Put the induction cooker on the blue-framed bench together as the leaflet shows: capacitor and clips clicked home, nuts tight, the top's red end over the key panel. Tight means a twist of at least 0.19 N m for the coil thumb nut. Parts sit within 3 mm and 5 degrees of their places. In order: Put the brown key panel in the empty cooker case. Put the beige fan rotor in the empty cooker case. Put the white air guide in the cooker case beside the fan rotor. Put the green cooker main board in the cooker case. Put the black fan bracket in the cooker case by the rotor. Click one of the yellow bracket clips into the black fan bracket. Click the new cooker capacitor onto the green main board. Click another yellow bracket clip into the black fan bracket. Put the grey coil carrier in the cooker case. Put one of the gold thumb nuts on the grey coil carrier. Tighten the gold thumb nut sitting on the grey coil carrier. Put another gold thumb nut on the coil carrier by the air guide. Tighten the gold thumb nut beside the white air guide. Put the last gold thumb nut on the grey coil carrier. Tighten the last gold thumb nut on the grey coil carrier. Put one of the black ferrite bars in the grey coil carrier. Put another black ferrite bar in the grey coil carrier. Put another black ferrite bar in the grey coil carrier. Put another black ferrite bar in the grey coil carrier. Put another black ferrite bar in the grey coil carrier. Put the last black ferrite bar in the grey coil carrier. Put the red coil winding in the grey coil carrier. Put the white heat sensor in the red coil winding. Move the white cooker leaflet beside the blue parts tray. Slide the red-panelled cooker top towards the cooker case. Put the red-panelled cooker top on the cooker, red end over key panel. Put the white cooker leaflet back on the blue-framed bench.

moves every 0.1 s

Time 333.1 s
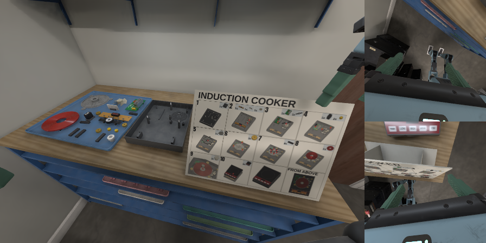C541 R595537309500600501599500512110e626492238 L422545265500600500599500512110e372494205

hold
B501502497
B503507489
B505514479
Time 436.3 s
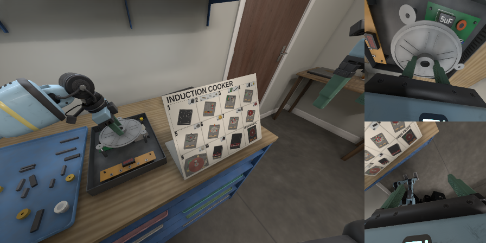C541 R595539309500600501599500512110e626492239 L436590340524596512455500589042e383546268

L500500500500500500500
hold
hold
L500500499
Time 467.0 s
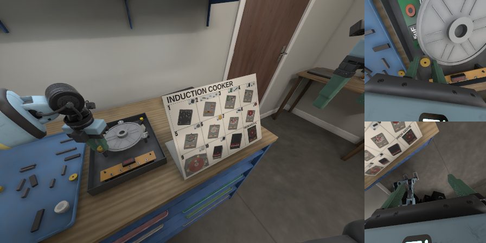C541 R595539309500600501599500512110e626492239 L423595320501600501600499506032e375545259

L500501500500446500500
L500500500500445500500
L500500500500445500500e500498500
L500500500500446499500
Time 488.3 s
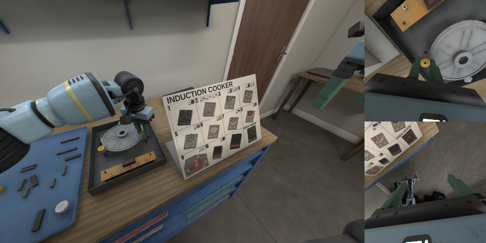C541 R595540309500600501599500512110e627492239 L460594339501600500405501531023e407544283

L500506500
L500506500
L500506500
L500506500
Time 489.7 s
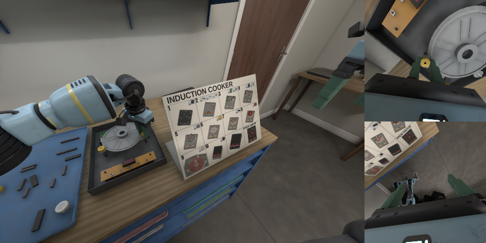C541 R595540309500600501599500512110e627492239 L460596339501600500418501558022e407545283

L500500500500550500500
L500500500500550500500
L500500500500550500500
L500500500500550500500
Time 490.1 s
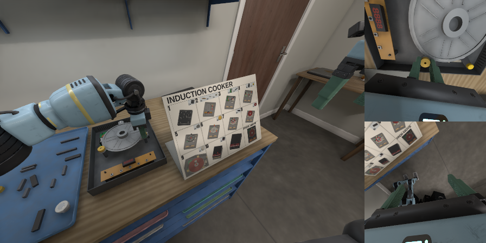C541 R595540309500600501599500512110e627492239 L460596339501600500479500598022e407546283

L500500500500551500500
L500500500500551501500
L500500500500550501500
L500500500500550500500
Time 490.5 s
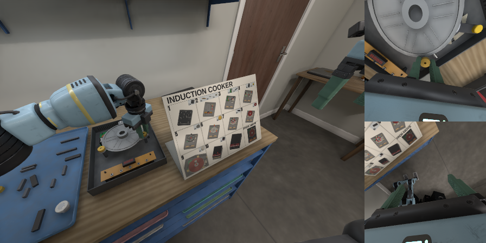C541 R595540309500600501599500512110e627492239 L460596339501600500552499586022e407546283

L500500500500550500500
L500500500500550500500
L500500500500550500500
L500500500500551500500
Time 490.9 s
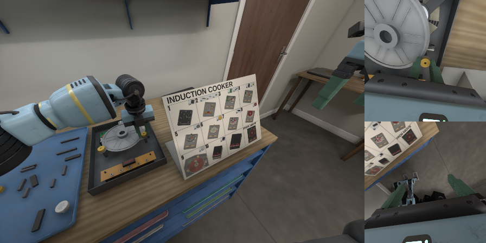C541 R595540309500600501599500512110e627492239 L460596339501600500596499528022e407546283

L500500500500551500500
L500500500500550500500
L500500500500547501500
L500500500500529501500
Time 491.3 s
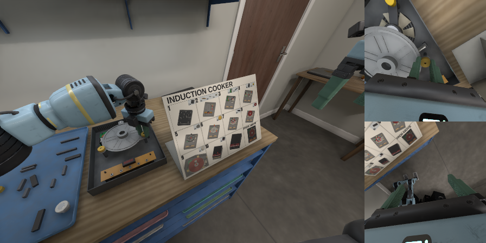C541 R595540309500600501599500512110e627492239 L460596339501600500590499456022e406546283

L500500500500510500500
L500500500500502500500
hold
hold
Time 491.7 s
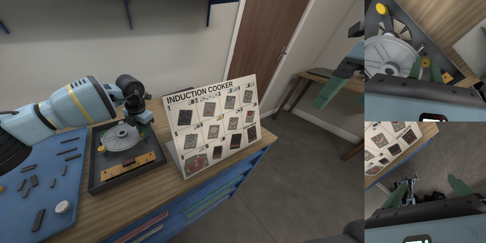C541 R595540309500600501599500512110e627492239 L460596339501600500585499447022e407546283

L500500500500478500510
L500500500500455500500
L500500500500446500500e500497500
L500500500500446500500
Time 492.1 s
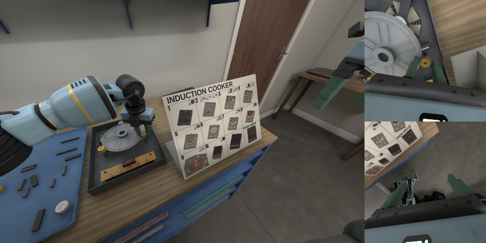C541 R595540309500600501599500512110e627492239 L460596339501600500600499497032e407545283

L500499500501446500500
L500500500500446500500
L500500500500445499500
L500500500500445499500
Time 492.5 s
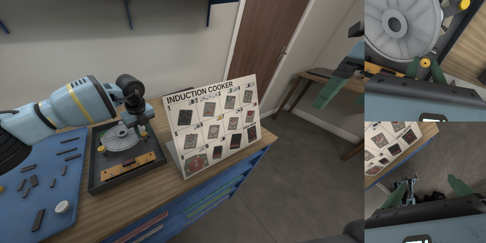C541 R595540309500600501599500512110e627492239 L460596339501600500571499571032e407545283

L500500500500446500500
L500500500500446500500
L500500500500446500500
L500500500500446500500e499497499
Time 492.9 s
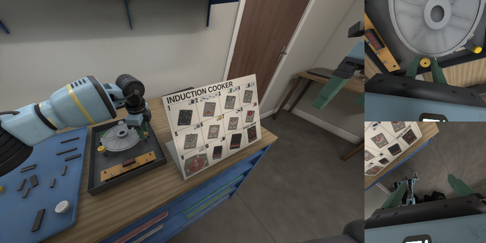C541 R595540309500600501599500512110e627492239 L460596339501600500497500600032e407546283

L500500500500446500500
L500500500500446500500
L500501500500446500500
L500500500501445500500
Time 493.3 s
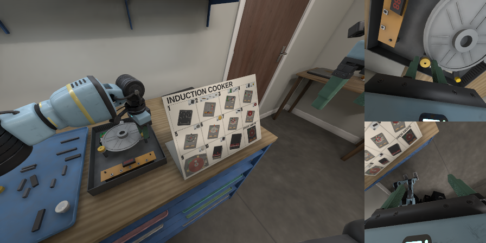C541 R595540309500600501599500512110e627492239 L460596339501600500426501567032e407546283

L500500500501445500500
L500500500500446500500
L500500500500446500500
L500500500500446500500
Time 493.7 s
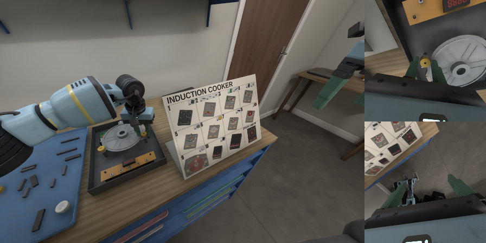C541 R595540309500600501599500512110e627492239 L460596339501600500400501492032e407546283

L500500500500446499500
L500500500500446499500e499498500
L500500500500446500500
L500500500500445500500
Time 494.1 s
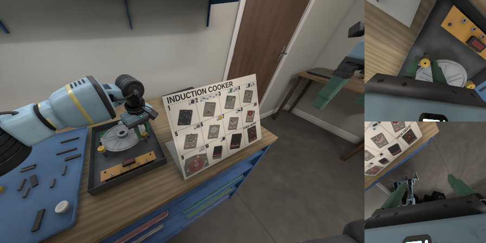C541 R595540309500600501599500512110e627492239 L460596339501600501437501422032e406546282

L500500500500446500500
L500500500500446500500
L500499500500446500500
L500500500500449500500
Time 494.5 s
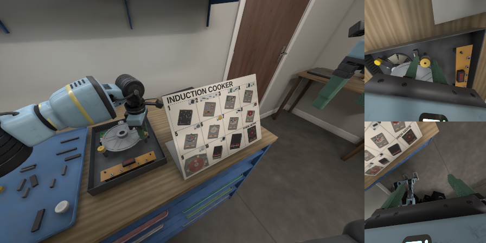C541 R595540309500600501599500512110e627492239 L460596339501600501513501401032e406546282

L500500500500468500500
hold
L500500500500498500500
L500500500500500500468
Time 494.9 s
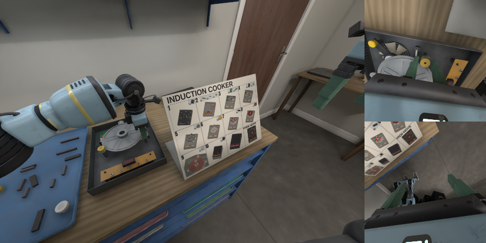C541 R595540309500600501599500512110e627492239 L460596339501600501541500409032e407547282

hold
hold
hold
L500500500500504500500
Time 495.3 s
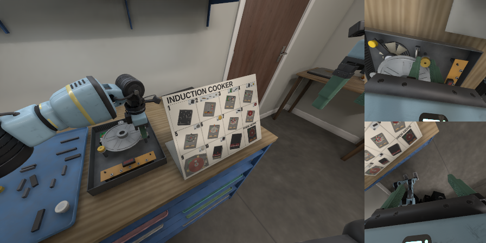C541 R595540309500600501599500512110e627492239 L460596339501600501540501409023e407547282

L500500500500522500500
L500500500500542500500
L500500500500552500500
L500500500500554500500
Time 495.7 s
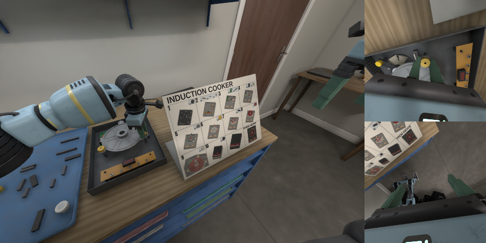C541 R595540309500600501599500512110e627492239 L460596339501600501489501401022e406547282

L500500500500555500500
L500500500500555501500
L500500500500555501500
L500500500500554500500e500496500
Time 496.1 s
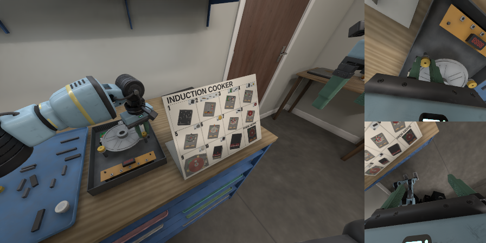C541 R595540309500600501599500512110e627492239 L460596339501600501420501440022e406546282

L500500500500554500500
L500500500500555500500
L500500500500555501500
L500500500500554501500
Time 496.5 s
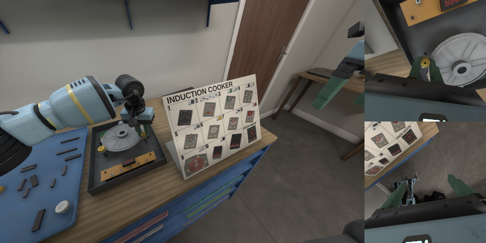C541 R595540309500600501599500512110e627492239 L460596339501600501401501517022e406546282

L500500500500554500500
L500500500500554500500
L500500500500555501500
L500500500500555501500
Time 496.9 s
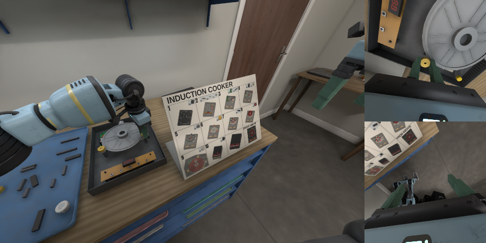C541 R595540309500600501599500512110e627492239 L460596339501600500444500583022e406546283

L500500500500554500500
L500500500500554500500
L500500500500554501500
L500500500500554501500
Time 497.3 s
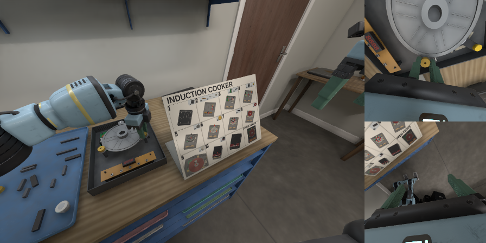C541 R595540309500600501599500512110e627492239 L460596339501600501522499598022e407546283

L500500500500555500500
L500500500500555500500
L500500500500554500500
L500500500500554500500
